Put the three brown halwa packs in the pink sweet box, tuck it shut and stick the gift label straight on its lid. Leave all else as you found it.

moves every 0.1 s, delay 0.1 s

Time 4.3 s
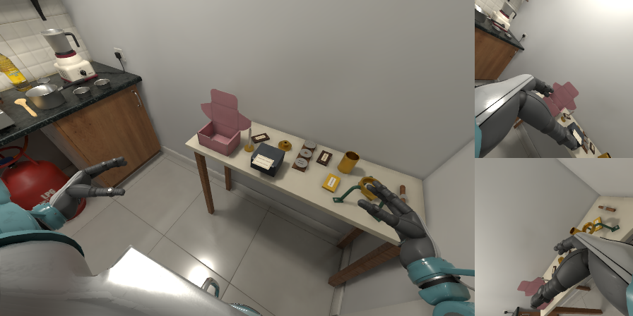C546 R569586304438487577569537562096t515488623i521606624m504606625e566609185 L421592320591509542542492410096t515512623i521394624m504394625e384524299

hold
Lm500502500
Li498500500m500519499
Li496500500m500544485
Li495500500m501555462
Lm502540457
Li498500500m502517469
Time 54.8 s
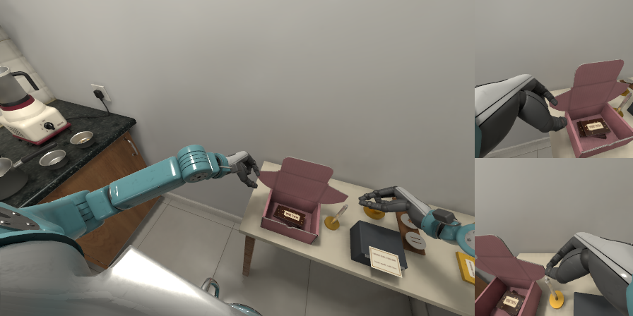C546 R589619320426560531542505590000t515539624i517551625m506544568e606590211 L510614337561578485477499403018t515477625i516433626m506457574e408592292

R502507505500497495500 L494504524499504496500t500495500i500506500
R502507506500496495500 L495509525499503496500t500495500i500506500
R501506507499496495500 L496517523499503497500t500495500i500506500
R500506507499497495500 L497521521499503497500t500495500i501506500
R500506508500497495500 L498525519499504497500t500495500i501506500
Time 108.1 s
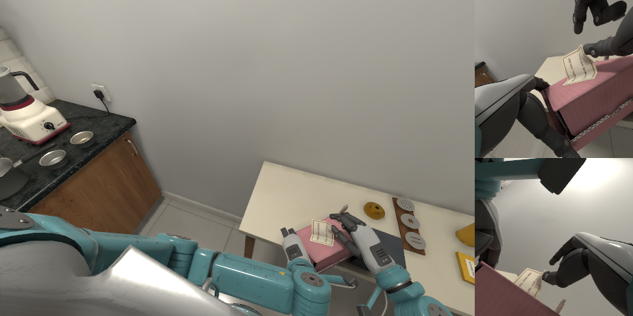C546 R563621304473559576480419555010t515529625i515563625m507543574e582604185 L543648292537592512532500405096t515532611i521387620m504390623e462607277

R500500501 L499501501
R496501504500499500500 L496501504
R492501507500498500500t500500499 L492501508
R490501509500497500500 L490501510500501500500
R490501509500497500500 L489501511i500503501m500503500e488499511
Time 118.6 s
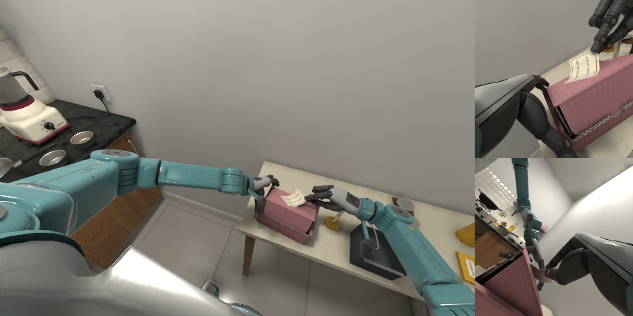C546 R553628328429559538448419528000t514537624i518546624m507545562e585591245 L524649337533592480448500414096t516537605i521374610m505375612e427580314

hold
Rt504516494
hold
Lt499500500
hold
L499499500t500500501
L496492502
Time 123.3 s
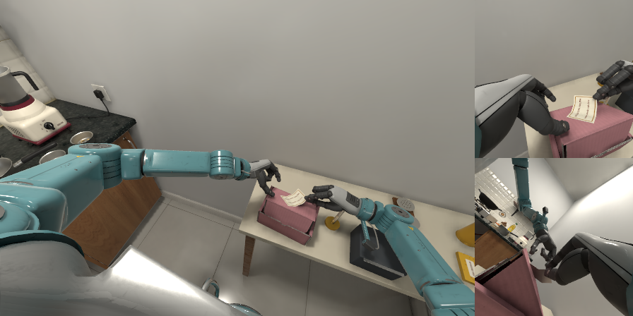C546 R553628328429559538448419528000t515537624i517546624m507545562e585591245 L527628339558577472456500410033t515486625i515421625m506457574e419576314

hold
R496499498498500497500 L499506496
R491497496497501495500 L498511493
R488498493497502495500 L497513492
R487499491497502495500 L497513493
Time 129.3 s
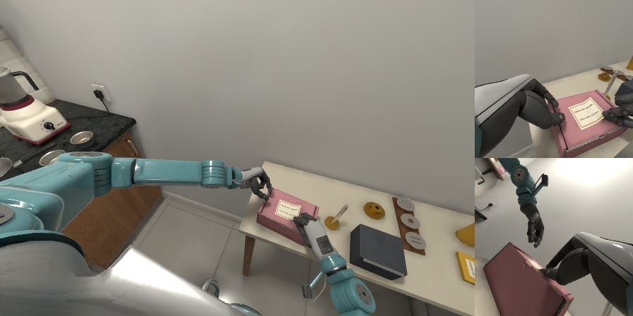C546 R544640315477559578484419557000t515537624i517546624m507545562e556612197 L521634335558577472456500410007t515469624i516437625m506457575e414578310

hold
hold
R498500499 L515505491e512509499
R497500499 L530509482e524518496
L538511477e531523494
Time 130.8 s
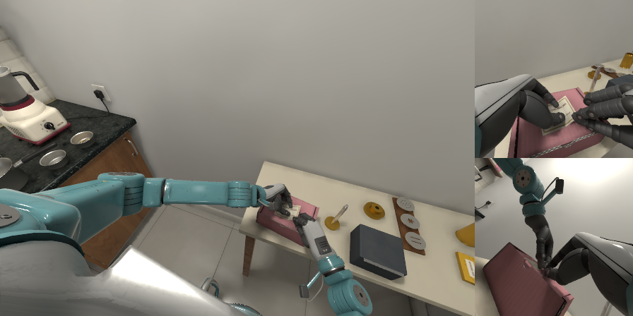C546 R543640315479559578485419557000t515537623i517546624m507545562e554612197 L539642325558576472456501410007t516469624i516439625m506457575e430590306

R500498500t500499500i500501500 Lt499500500
Rt500498500i499502500 Li499497501
R501498500t501498500i499504501
R501498500t501498499i499505500
R501497500t501495500i498512500m500499504 Li499496501
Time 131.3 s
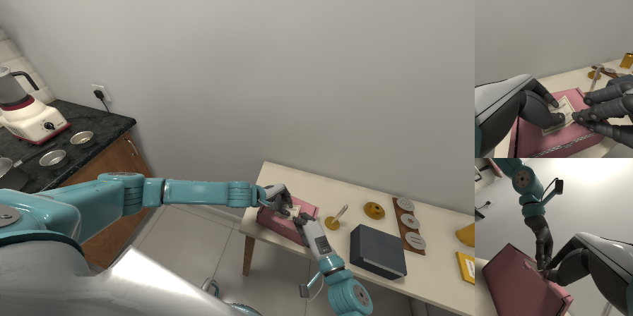C546 R543639315479559578485419557000t514533624i518547624m507545562e554612197 L539642325558576472456501410006t515469624i516439625m506457575e430590306

Rt501494500i498513500m500499506 Li498496501
R500498499t501495500m500499508 Li498495501
R500499499t501496500i499506501m500500504
Rm500500502
Rm500500502 Li498494501
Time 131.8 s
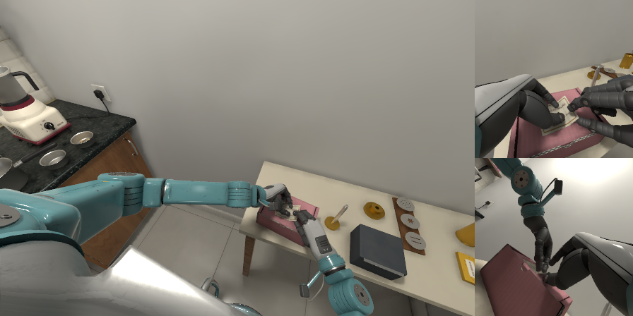C546 R543639315479559578485419557010t514527624i516561625m507544570e555612196 L539642325559576472456501410006t515469624i515439625m506457575e430590306

Rt501502501i500501501
Rt500504500m499500502
Rt500506500m499500502
R501500499 Li498494501
R501499497
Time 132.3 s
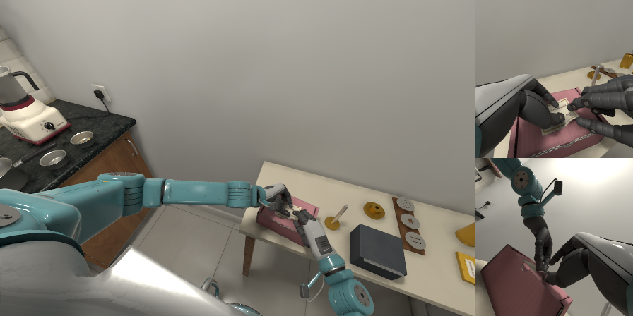C546 R543639315479559578485419557008t515530624i516562626m506544573e555612196 L539642325558576472456501410007t515469624i515438625m506457575e430590306

R501499495m500500501 Lt501500500
R501500494 Li498493501
R501500496
R501500499
hold
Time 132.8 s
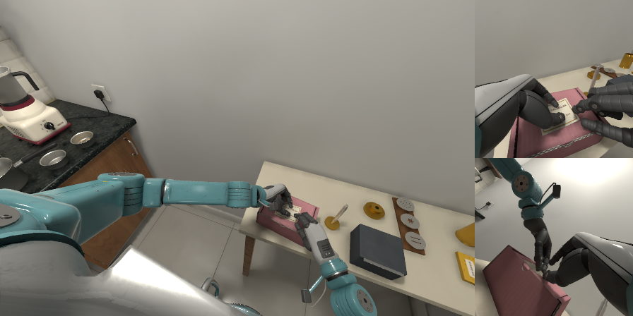C546 R543638313479559578485419557007t515531624i516562626m506544574e555612194 L539642325558576472456501410007t516469624i515438625m506456575e430590306

Li498493502
R501500501
R509499501 L497504502
R518499503 L495503504t499500500
R521500512
R518501522 L496504503
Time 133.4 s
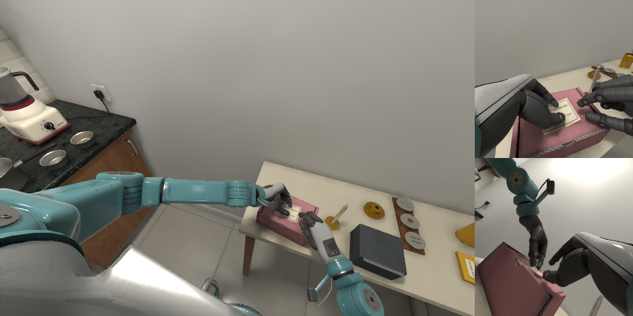C546 R547638313479559578485419557007t515531624i516562626m506544574e558612194 L539641326558576472456501410007t516469624i515437626m506456575e429590307

R511503519 L497504502
R504506508 Li498495500
R500508501
R500507500 L497504501500500501500
R500506500 L486504504i498496500
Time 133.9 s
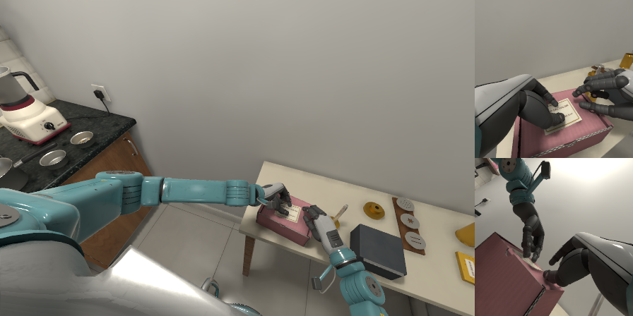C546 R552640319478559578485419557005t516533624i516562626m506544574e560612202 L538641326558576472456501410008t515469624i515435626m506456575e429589307

Rt499497501 L473503507i499497500
Rt499495501 L485503500
Rt499493502 L512503490i499500500
Rt499492502 L531503483e527512497
L535503483i499501500
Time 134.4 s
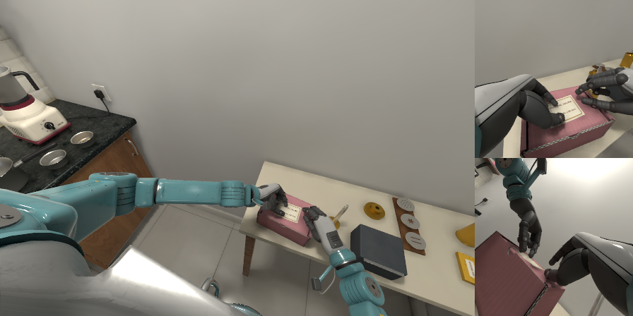C546 R552641319478559578485419557002t515536623i516562626m506544574e560612202 L537642324558576472456501410009t515469624i515434625m506456575e426589306

Rt499491502 L524501492
Rt499490502 L513498501
Rt499489502 L507499507t501496499i501504499m500500499
Rt499489502 L504503509t501492498i501509498m500500497
Rt499488502 L492504511t501491497i502510497
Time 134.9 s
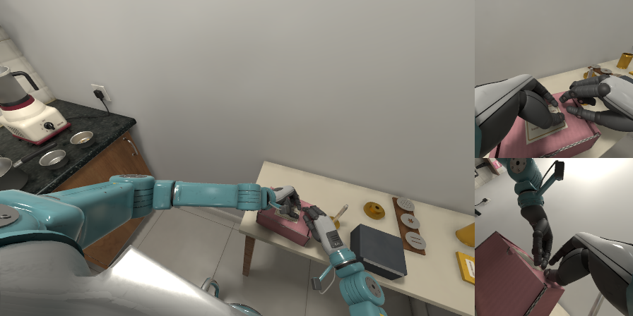C546 R552640319478559578485419557003t516535624i516562626m506544574e560612202 L546641323558577472456500410005t515467624i515438625m506457574e436591306

Rt499488502 L477502514t500504501i500497501m500500501
Rt499487502 L466501517i499493502
Rt499486502 L463500518t498509502
Rt499486502 L470496515t499506501i498495501e475484507
R500504500 L482491509t499502500e484485508
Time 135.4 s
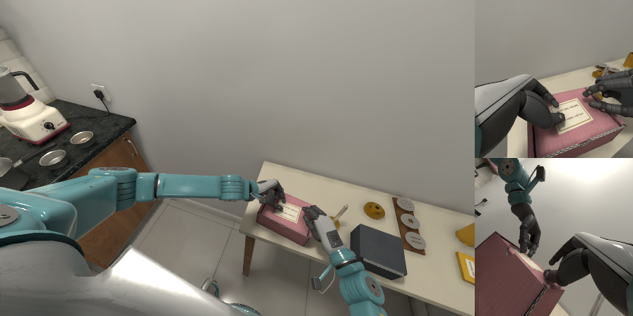C546 R552640319478559578485419557004t515534624i516562626m506544574e560612202 L532641331558577472456500410008t515470624i516438625m506457574e426587308

Rt499486502 L493491504t500499500i499499500
L497496502i500501500
Rt499485502
Rt498485502 L500500500
Rt498484502i499501499 L500499500t500502500i500498500
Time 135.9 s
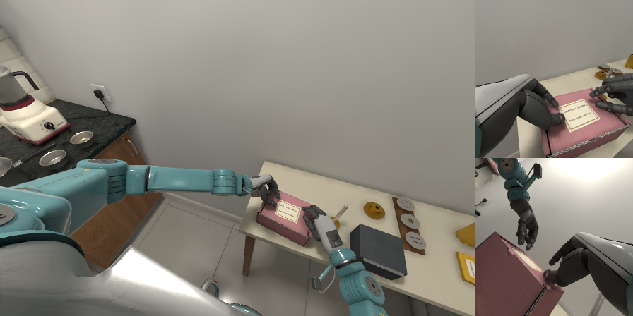C546 R552640320478559578485419557005t515533624i516562626m506544574e560612202 L529639332558577472456500410008t515470624i515437625m506456574e421583310

R501498499t498477502i499507500 L489490505t500507500i500492500
R501489498t499470500i500512500 L474479511t500511500i500489500
R504482488t499471499e510497483 L466471514
R506479476t499477498e514495471 L465468513
R509477468t500488499e518492464 L466467512
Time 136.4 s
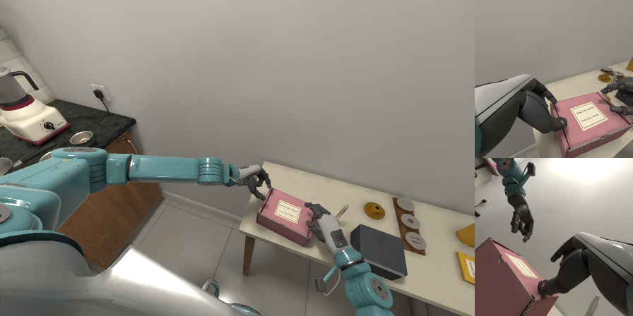C546 R553634316479559578485419557037t515507624i516573626m506544574e563612198 L518629336558577472456500410023t515480624i515427625m506456574e413576311

R509476465t500510501e520489462 L467468512
R509475465t501517501e519486462 L478478508
R508476466t501516500e516485464 L491491503
R506484477t501509500e510489476
R502494491t500504500e503496490
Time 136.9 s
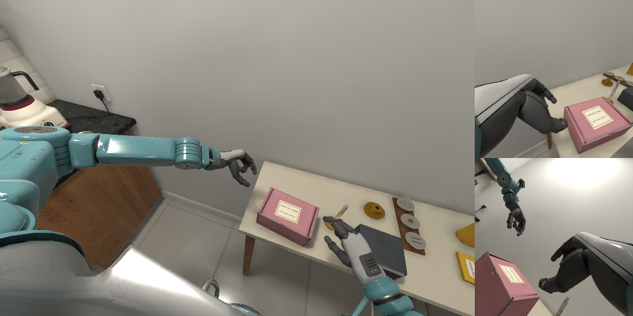C546 R558622299479559578485420557028t515516624i516574626m506544574e574605179 L506618340558577472456500410025t515481624i515426625m506456574e401562311

Re499500499
hold
hold
hold
hold
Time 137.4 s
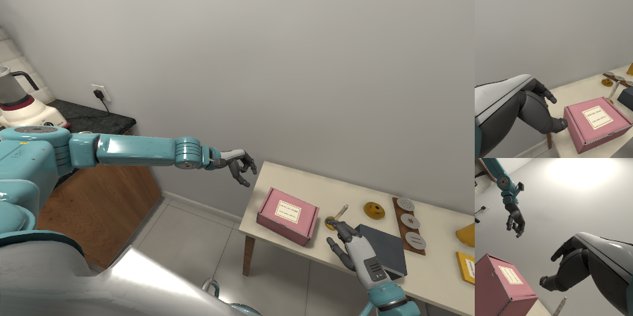C546 R558621298478559578485419557025t515519625i516574626m506544574e574604177 L506618340558577472456500410025t515481624i515426625m506456574e401562311

R500500500
hold
hold
hold
hold
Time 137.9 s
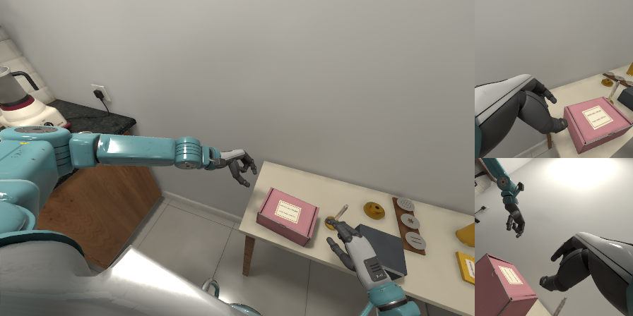C546 R558621298478559578485419557025t515519625i516574626m506544574e574604177 L506618340558577472456500410025t515481624i515426625m506456574e401562311

done
